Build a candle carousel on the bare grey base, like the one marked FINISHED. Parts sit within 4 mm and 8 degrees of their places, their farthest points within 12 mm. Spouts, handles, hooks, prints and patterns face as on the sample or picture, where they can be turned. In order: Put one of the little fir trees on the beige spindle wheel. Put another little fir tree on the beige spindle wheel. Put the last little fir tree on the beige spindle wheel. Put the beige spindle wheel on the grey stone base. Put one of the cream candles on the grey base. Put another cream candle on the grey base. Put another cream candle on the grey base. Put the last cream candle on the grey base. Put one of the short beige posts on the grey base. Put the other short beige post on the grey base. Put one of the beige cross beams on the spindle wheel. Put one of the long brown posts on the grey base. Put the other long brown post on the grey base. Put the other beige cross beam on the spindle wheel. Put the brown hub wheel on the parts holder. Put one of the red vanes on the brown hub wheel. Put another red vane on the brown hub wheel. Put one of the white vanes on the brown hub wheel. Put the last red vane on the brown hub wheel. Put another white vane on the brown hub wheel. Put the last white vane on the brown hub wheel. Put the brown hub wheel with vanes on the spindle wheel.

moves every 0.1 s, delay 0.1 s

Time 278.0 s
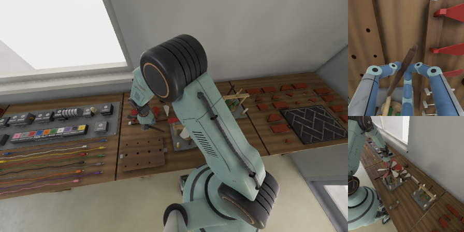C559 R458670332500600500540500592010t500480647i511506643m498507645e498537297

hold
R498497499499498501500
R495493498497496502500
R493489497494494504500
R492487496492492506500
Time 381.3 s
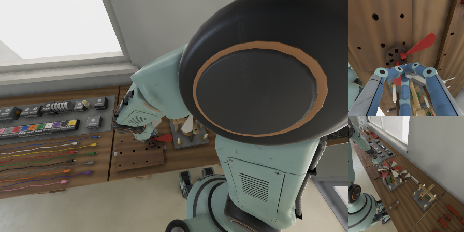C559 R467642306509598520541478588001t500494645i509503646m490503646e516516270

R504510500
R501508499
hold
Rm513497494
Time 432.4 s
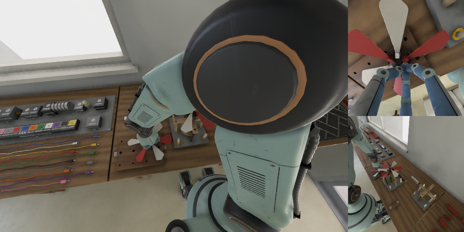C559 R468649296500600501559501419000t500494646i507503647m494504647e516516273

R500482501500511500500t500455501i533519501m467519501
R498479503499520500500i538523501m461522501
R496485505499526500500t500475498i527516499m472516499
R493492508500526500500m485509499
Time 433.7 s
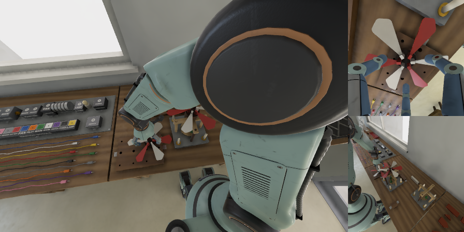C559 R465643300500600500509500400092t500446647i546527646m453527647e518516272

R500517500500501500500
R500523500
R500526500
R500525500
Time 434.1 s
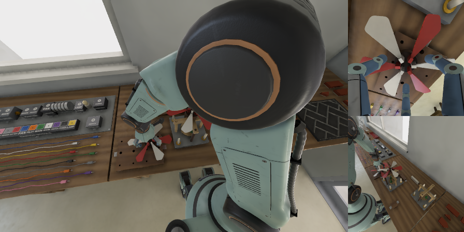C559 R465650300500600500508500400092t500446647i546527646m453527647e514518275

R500519500
R500513500
hold
hold
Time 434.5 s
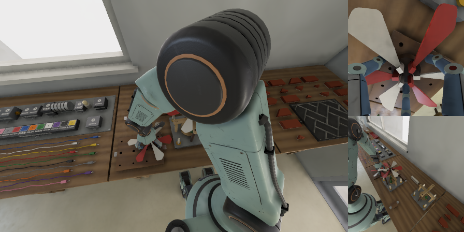C559 R465658300500600500508500400092t500446647i546527646m453527647e509523278

R500500500
hold
Rt500506500i495497500m505497500
Rt500512500i489494500m510494500
Rt500512500m510494500
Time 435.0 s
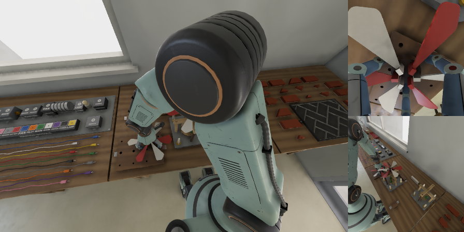C559 R465659300500600500508500400082t500451647i542524646m457525647e509523278

Rt500512500i490494500m510494500
Rt500503499i496498499m504497499
Rt500513497i483490496m517490495
Rt500504499i496497499m505497499
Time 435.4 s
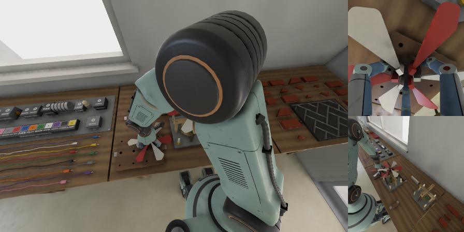C559 R465659300500600500508500400060t500462646i533519646m467518646e509523278

Rt500516496i482490494m519490494
Rt500527491i469482486m532482486
Rt500532487i463479479m537479479
Rt500530488i464479481m536479481
Rt500527489i466481483m533480483
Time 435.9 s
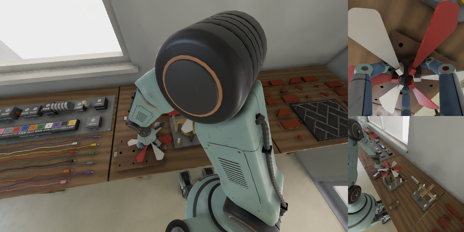C559 R465659300500600500508500400057t500464646i532519646m468519646e509523278

Rt500525491i468482485m531481485
Rt500524491i470483486m530482486
Rt500523492i470483487m529482487
R500499500i471483487m528482487
R500496500
R499492501
R497488508500501500500m528483487
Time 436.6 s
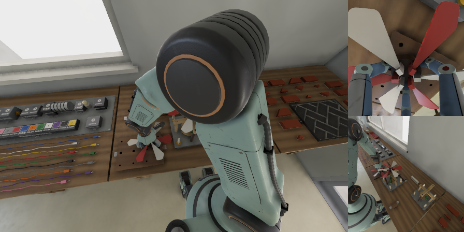C559 R465657300500600500508500400057t500464646i532519646m468519646e510522278

R495486517500502500500
R492483530500505500500
R490480540500507500500
R491478547500509500500
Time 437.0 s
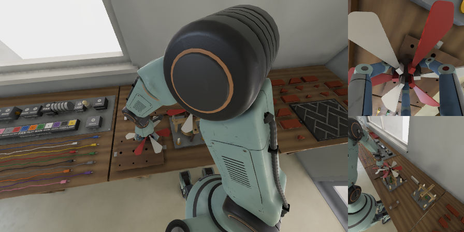C559 R462650312500600500502500400057t500464646i532519646m468518646e512522280

R494476550500510500500
R499476551500512500500
R504476551501513500500
R509477550501515500500
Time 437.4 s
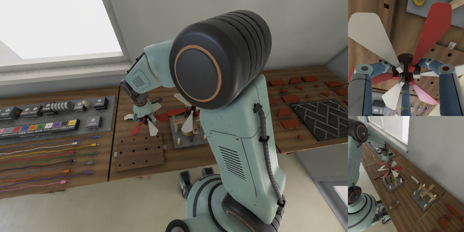C559 R461641332500600499487499401057t500464646i532519646m468518646e513524284

R514477550501516500500t500522493i472483488m529485488
R521479547500516500500
R526480545500517500500
R532480542501518500500
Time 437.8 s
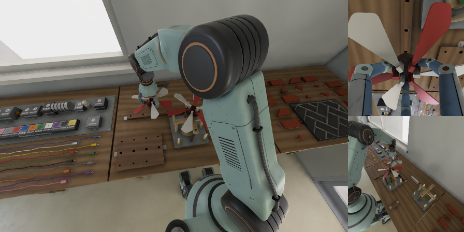C559 R468632353500600499463499407057t500464646i532519646m468518646e516528291

R536481540501519500500
R539483536500519500500i472484488m528486488
R541483534500519499500
R544484531501520499500
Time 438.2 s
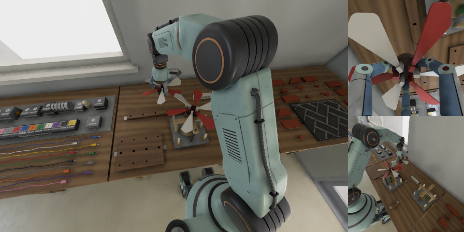C559 R487623371500600500436500423057t500464646i532519646m468518646e524530298

R546484529501521500500
R547484525500520500500t500521493i473484489m528486489
R549485522500520500500
R550486519500520500500m527487489
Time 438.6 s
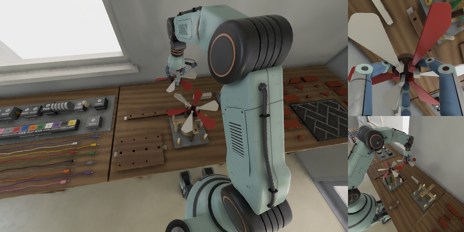C559 R507616383500600500415500447057t500464646i532519646m468518646e533531301

R552485516500520499500
R553485512500520499500i473485489
R554486509501520500500t500520494i476485490m523486490
R555486505501519500500t500518495i478486492m521487492
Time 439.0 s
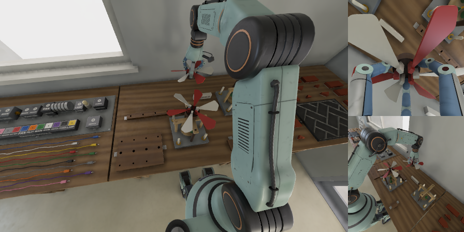C559 R528610388500600500404500471054t500465646i531519646m471518646e540530303

R555487500500518499500t500516496i480486493m519488493
R555487496500518499500t500514496i482487494m517490494
R554488493500517500500t500512496i485489495m515492494
R554489490500516500500t500510498i488490497m512494496
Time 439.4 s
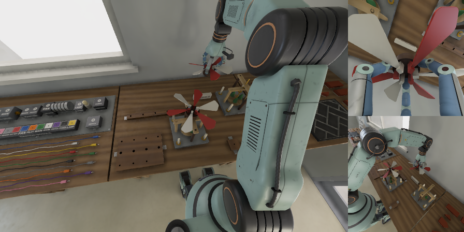C559 R552605388500600501400500498055t500465646i531520646m471517646e549528301

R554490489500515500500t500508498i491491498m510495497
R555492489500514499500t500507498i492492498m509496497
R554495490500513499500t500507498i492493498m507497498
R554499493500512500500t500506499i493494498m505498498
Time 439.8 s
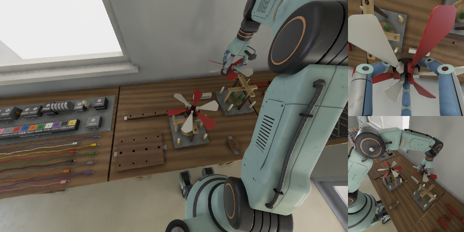C559 R579601383500600501403500523055t500464646i532519647m471518646e559525297

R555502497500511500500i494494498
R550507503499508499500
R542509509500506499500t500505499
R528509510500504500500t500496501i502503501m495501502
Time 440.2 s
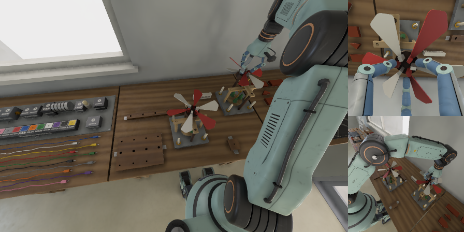C559 R600603383500600501406500535044t500469646i527514645m475516645e569530301

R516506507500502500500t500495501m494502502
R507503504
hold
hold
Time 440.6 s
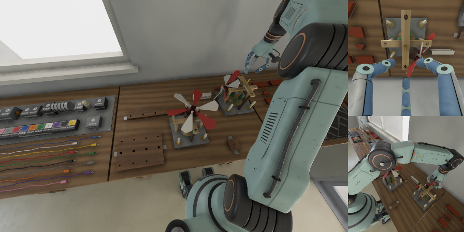C559 R605605385500600501407500537055t500465647i531518646m470518646e572534304

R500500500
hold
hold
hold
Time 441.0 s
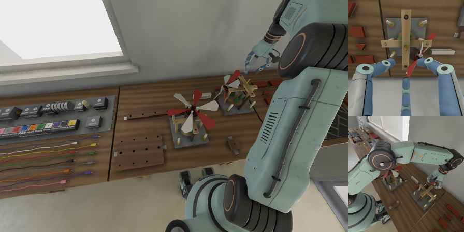C559 R605605385500600501407500537055t500464647i531518646m470518646e572534304

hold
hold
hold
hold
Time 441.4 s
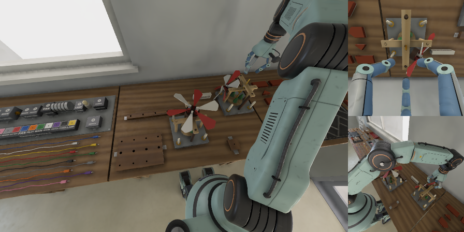C559 R605605385500600501407500537055t500464647i531518646m470518646e572534304

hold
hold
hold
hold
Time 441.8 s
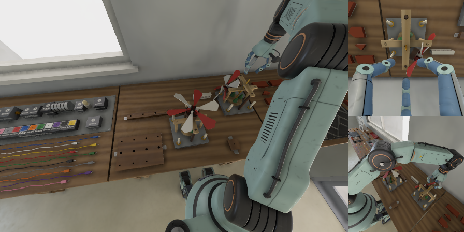C559 R605605385500600501407500537055t500464647i531518646m470518646e572534304

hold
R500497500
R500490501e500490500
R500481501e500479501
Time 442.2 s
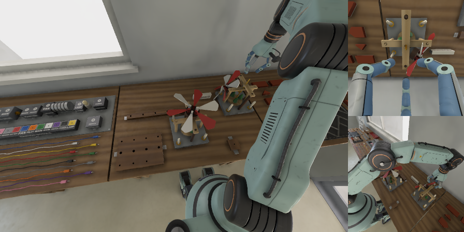C559 R605604385500600501407500537055t500464647i531518646m470518646e572534304

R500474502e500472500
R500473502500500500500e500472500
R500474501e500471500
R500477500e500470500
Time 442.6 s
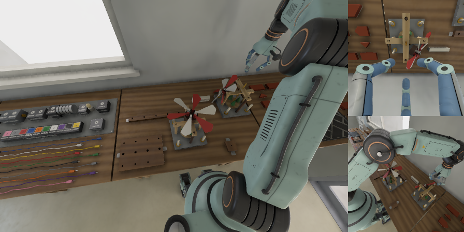C559 R605602386500600501407500537055t500464647i531518646m470518646e572534304

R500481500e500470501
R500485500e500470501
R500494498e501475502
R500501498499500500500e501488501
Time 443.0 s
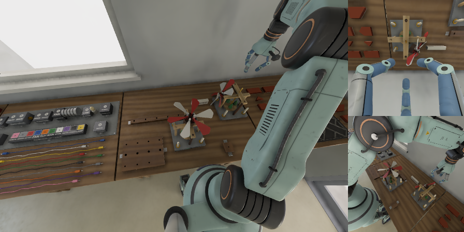C559 R604605387500600501407499537055t500464647i531518646m470518646e571528306

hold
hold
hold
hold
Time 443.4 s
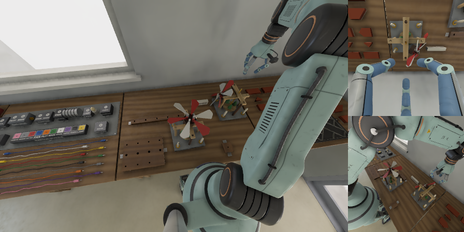C559 R604606387500600501407500537055t500464647i531518646m470518646e571529307

R495503502500500499500t500490500i508505500m491505500
R490507502499500497500t500483500i515509500m485509500
R482513502498500493500i514508500m486508500
R474520503496499490500t500491500
